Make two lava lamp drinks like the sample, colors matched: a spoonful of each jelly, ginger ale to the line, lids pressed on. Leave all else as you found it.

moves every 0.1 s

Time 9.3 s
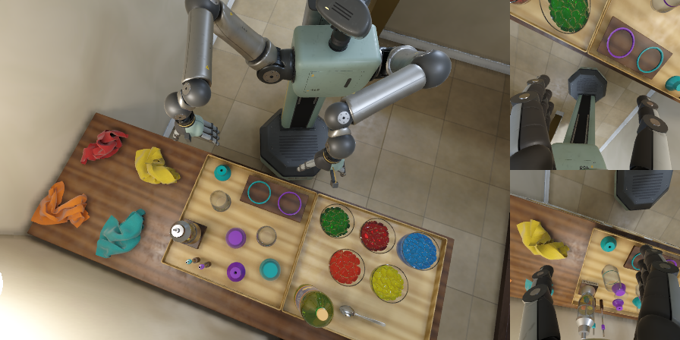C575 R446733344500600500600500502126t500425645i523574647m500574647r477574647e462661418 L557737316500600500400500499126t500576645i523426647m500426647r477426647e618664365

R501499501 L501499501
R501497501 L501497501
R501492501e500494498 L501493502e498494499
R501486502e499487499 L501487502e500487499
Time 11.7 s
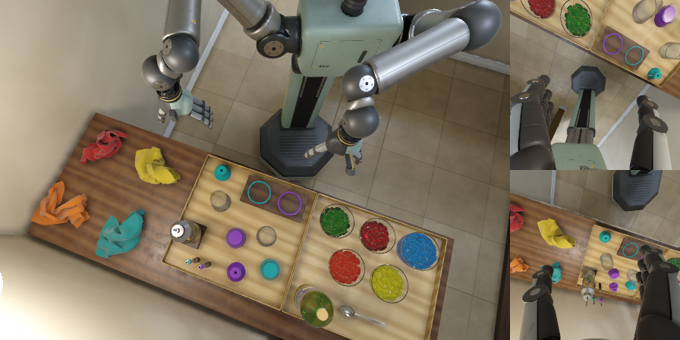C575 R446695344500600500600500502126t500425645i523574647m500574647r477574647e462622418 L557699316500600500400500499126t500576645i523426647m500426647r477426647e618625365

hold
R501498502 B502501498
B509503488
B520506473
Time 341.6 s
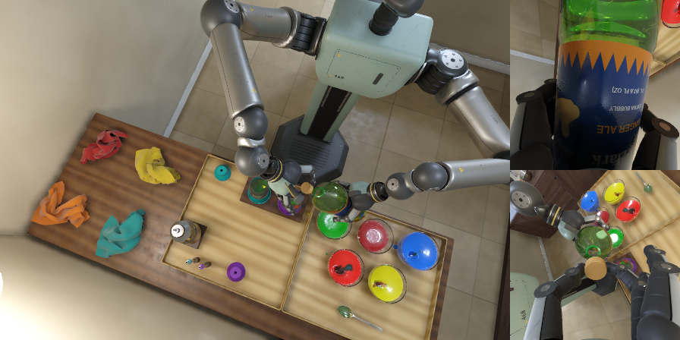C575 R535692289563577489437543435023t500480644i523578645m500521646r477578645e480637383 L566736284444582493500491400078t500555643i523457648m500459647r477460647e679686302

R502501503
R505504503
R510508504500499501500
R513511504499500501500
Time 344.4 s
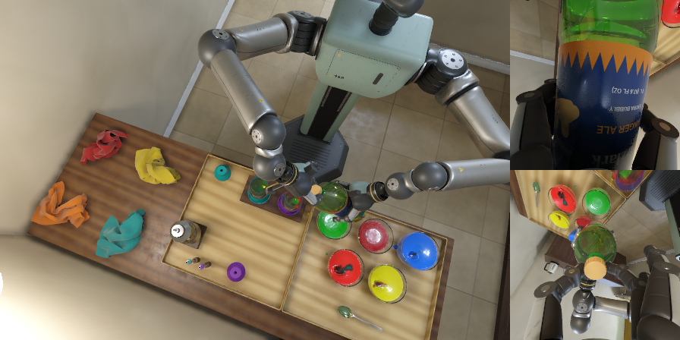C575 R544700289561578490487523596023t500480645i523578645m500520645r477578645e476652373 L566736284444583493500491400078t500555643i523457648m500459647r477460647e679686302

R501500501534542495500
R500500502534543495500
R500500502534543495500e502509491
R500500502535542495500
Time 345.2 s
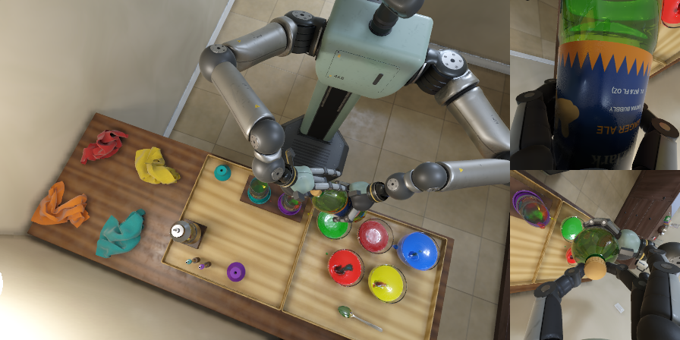C575 R544701288562578490578440518023t500480645i523578645m500520645r477578645e475659368 L567736284444583493500491400078t500554643i523457648m500459647r477460647e679686302

R500500503534542495500e502500497 Le497496499
R500500503534542495500e501502497 Le497497499
R500500504534542495500e501501498 Le497497499
R500500504534542495500e501501498 Le497497499
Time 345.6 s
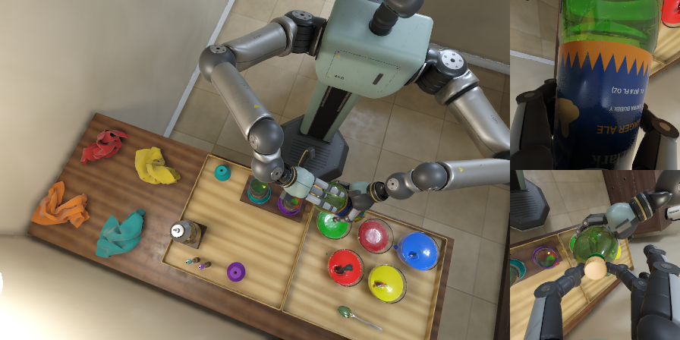C575 R543701288562578490559445441023t500480645i523578645m500520645r477578645e475660368 L566736284444583493500491400078t500554643i523457648m500459647r477460647e679686302

R500500504535543495500e501501498 Le497497499
R500500504534543495500e501501498 Le497497499
R501499504534542495500e501502498 Le497497499
R501499504532539495500t500529486m500456472e501505495 Le497497499
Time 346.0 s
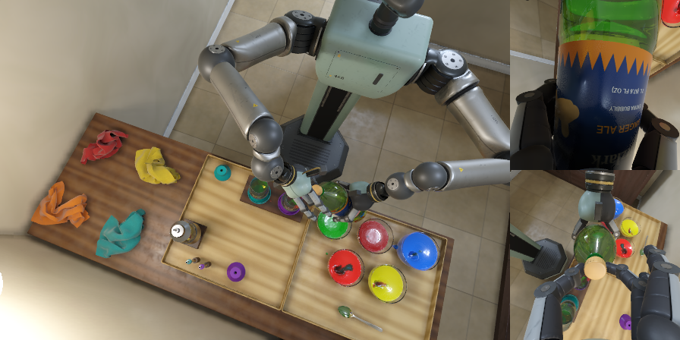C575 R543701289562578490503484401023t500480645i523578645m500520645r477578645e474660368 L566736284444583493500491400078t500554643i523457648m500459647r477460647e679686302

R500499503520525497500t500510497m500483494 Le497497499
R500498503505507500500t500499500m500499500 Le497497499
R500495502486483502500m500500501 Le497497499
R499493502472465504500t500499500m500499500 Le497497499
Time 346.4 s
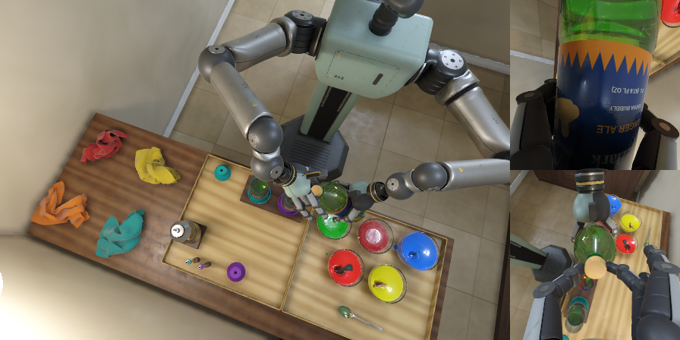C575 R543701289562578490506482402028t500477645i523578645m500523647r477578645e474660368 L566736284444582492500491400078t500554643i523457648m500459647r477460647e679686302

R499495502465458505500m500499499 Le496497498
R501496503464456506500t500498500m500501499 Le496496498
R500498503464456506500t500492499i500508496m500506499r500508496
R500499503465456505500t500487499i500514492m500511500r500516491
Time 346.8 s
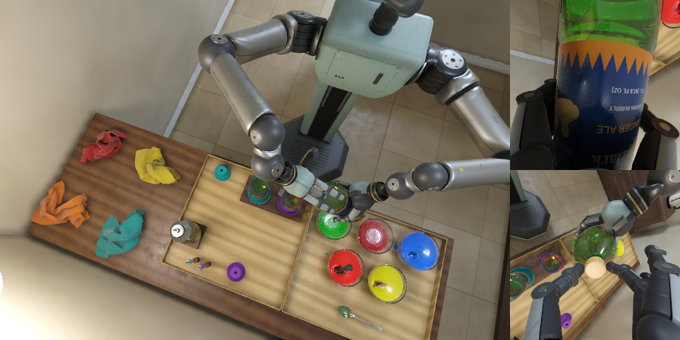C575 R543700289561578489558446439032t500475645i523580645m500524646r477579644e475654371 L567736284444582493500491400078t500554643i523457648m500459647r477460647e679686302

R500499503465457505500t500490500i500517490m500509501
R501498503465457505500t500495500i500513491m500504501r500513492
R500499503464456505500i500511492r500509493
R501499503464456505500i500507494r500508494e505486506
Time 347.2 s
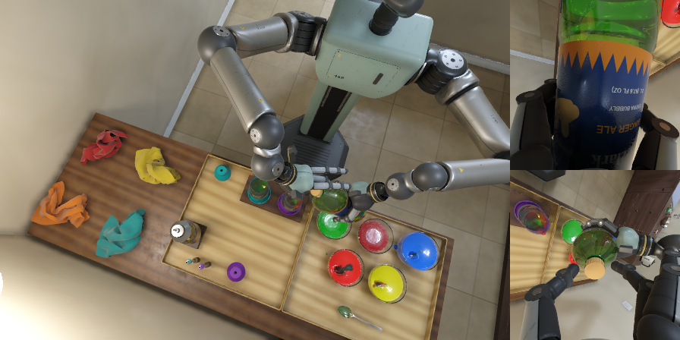C575 R543700289562578490577443528048t500466645i523599633m500532647r477597633e476650374 L566736284444582493500491400078t500554643i523457648m500459647r477460647e679686302

R500499503464456505500i500505496r500506495
R500499503465456505500
R500499503465456505500i500502498
R500499503464456505500r500501499
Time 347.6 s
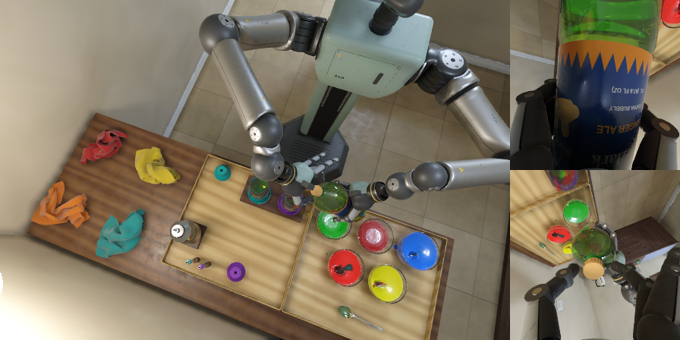C575 R543700289562578490539481590048t500466645i523602630m500532647r477602630e478644377 L567736284444582493500491400078t500554643i523457648m500459647r477460647e679686302

R500499502464457505500
R500499502464457505500i500502498
R500499503464456505500i500503497
R500499503467460505500
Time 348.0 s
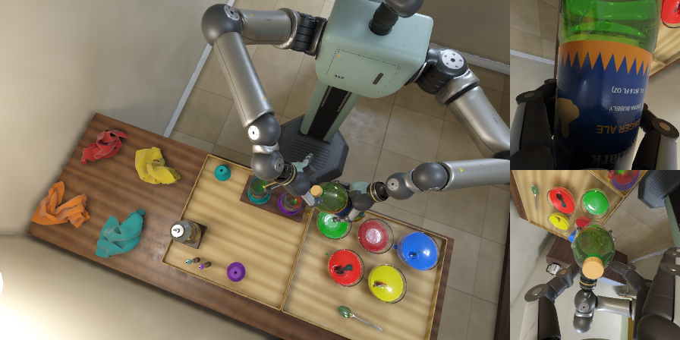C575 R543700289562578490475532592048t500466645i523600631m500532647r477602629e480639379 L566736284444582493500491400078t500554643i523457648m500459647r477460647e679686302

R500498502479475503500
R500498502493491501500e505497498
R500499502
hold
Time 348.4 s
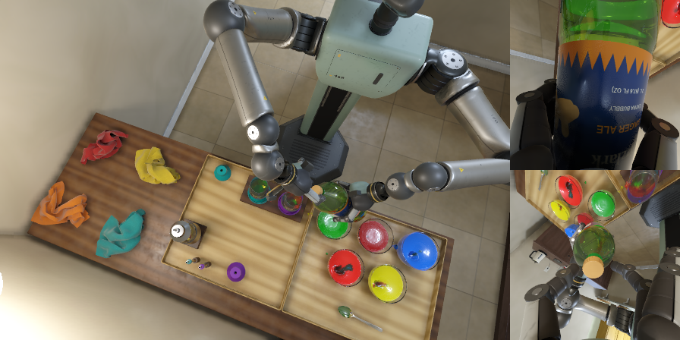C575 R543700289561578490461541582048t500466645i523600631m500532647r477602629e482637380 L567736284444582493500491400078t500554643i523457648m500459647r477460647e679686302

hold
hold
R500499503485482502500e501501497
R500499502470464504500e501501497
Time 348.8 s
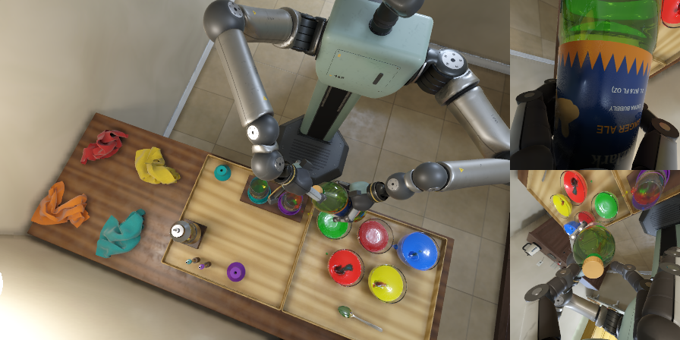C575 R543700289561578489446551567048t500466645i523600631m500532647r477602629e482637380 L566736284444582493500491400078t500554643i523457648m500459647r477460647e679686302

R500499502465457505500e502502496
R500499502465456505500e502502496
R500498502464456505500e502501496
R500498502464456505500e502501496
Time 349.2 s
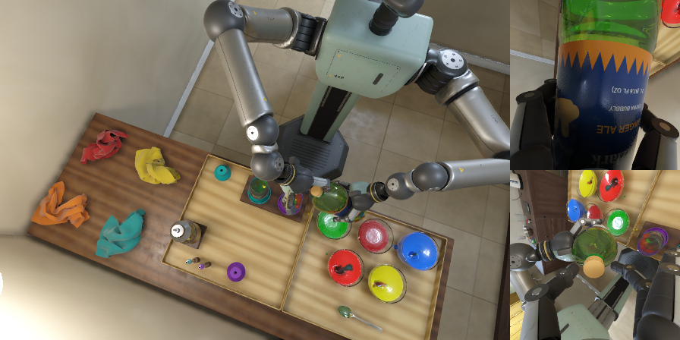C575 R543700289562578489421561491048t500466645i523600631m500532647r477602629e482637380 L566736284444582493500491400078t500555643i523457648m500459647r477460647e679686302

R500499502464456505500e503500496
R500499502467459505500
R500498503479473503500
R500498503492490501500
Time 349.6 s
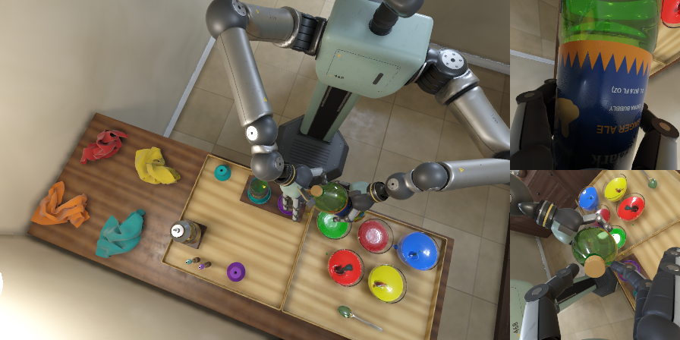C575 R543700289562578490437542435048t500466645i523600631m500532647r477602629e483635381 L567736284444582493500491400078t500554643i523457648m500459647r477460647e679686302

hold
hold
hold
hold
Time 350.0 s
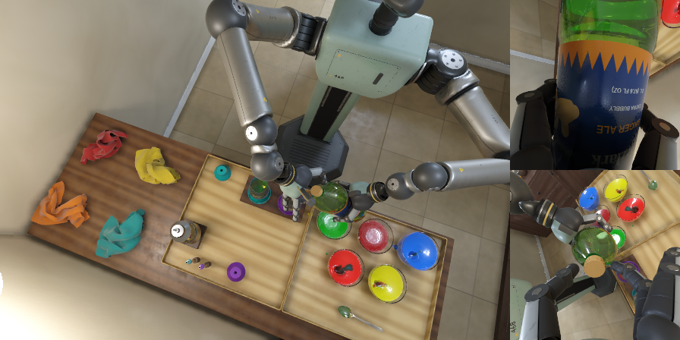C575 R543700289562578490437541435048t500466645i523600631m500532647r477602629e483635381 L566736284444583493500491400078t500554643i523457648m500459647r477460647e679686302

hold
hold
hold
hold
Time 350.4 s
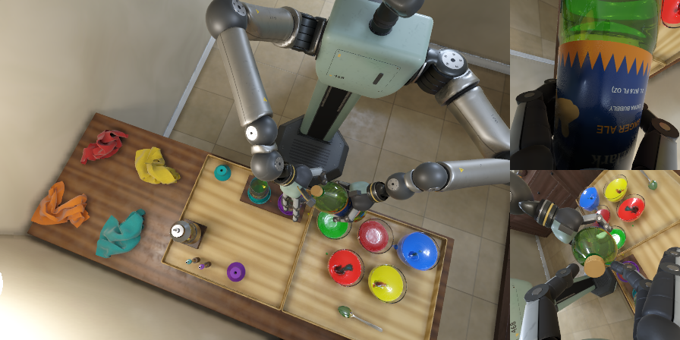C575 R543700289562578490437541435048t500466645i523600631m500532647r477602629e483635381 L567736284444582493500491400078t500554643i523457648m500459647r477460647e679686302

hold
hold
R501500502
R502500502500501500500
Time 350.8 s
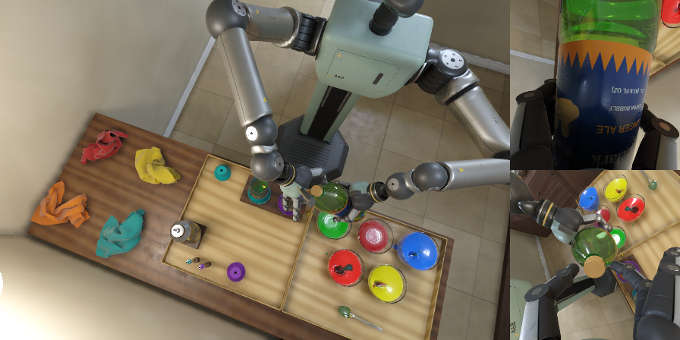C575 R543700288562578490436541435048t500466645i523600631m500532647r477602629e483635381 L566736284444582493500491400078t500554643i523457648m500459647r477460647e679686302

R502500502
R502500502500501500500t500501500i500502498m500498500
Rt500505500m500495500
Rm500495500
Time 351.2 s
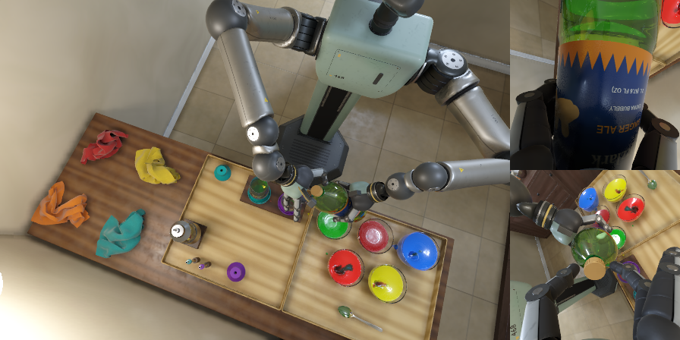C575 R544701288562578489436542436043t500468645i523599632m500529647r477602629e483635380 L567736284444582493500491400078t500554643i523457648m500459647r477460647e679686302

Rt500505500i500503497m500495500
Rt500505500m500495500
Rt500505500m500495500
Rt500505500m500495500
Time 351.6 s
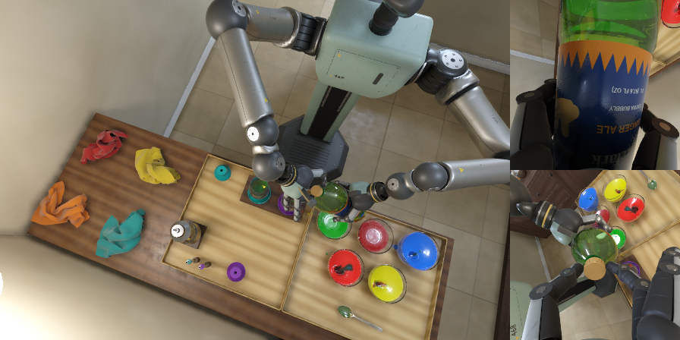C575 R544701288561578489436542436032t500474645i523599632m500524647r477602629e483635380 L566736284444582493500491400078t500554643i523457648m500459647r477460647e679686302

Rt500505500m500495500
Rt500505500m500495500
Rt500501500m500499500
Rt500514495i500502498m500477490r500497502
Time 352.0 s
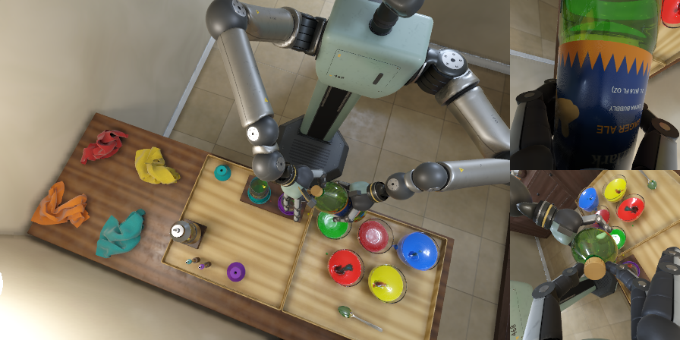C575 R544701288561578489436542436027t500476645i523599632m500522647r477602629e483635380 L567736284444582493500491400078t500554643i523457648m500459647r477460647e679686302

Rt500528486i500499501m500457474r500495504
R500499503502503499500t500538478i500496503m500448460r500494505
R500499503515518497500i500495504m500449461r500494505e493513493
R499499503529535496500i500494504r500494505
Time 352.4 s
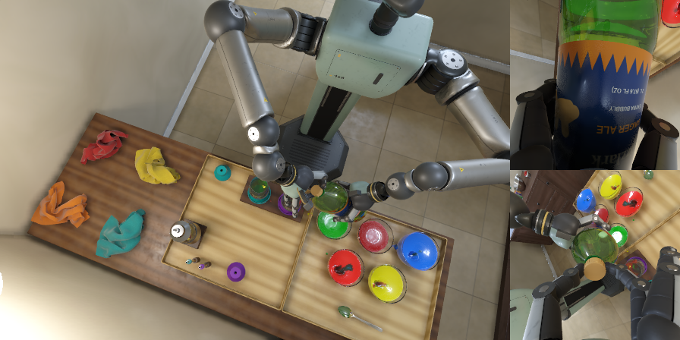C575 R544701288562578489427552456023t500479644i523595636m500519646r477596635e482637380 L567736284444582493500491400078t500554643i523457648m500459647r477460647e679686302

R499499502535544495500i500494504m500448461r500493505
R500498502535545495500i500495503r500493504
R500498503536544494500i500494504r500493504
R500498503536544494500i500493504r500493504
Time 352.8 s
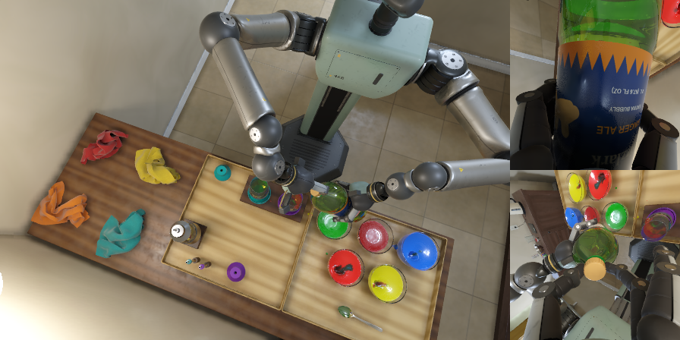C575 R544701288562578489430561538023t500479644i523588641m500519646r477587640e478643378 L566736284444583493500491400078t500554643i523457648m500459647r477460647e679686302

R500499503536544495500r500494504
R500499503536545495500r500494503
R500498503536545494500i500497501r500493503
R501498503536545494500
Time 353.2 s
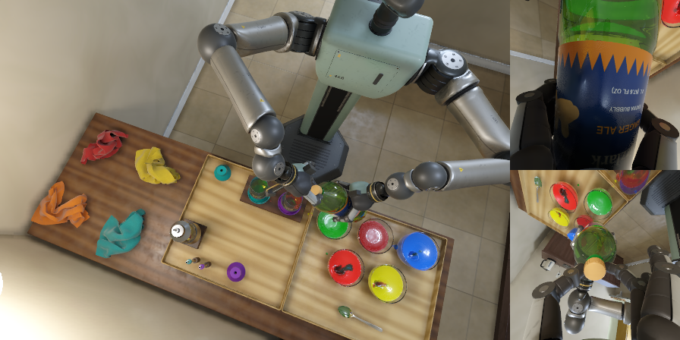C575 R544701289562578489483527595023t500479644i523582643m500519646r477580644e476649375 L566736284444583493500491400078t500554643i523457648m500459647r477460647e679686302

R501498503536545495500i500497501
R500498502536545495500i500496502r500499501
R500499502536544494500
R501499502536544494500
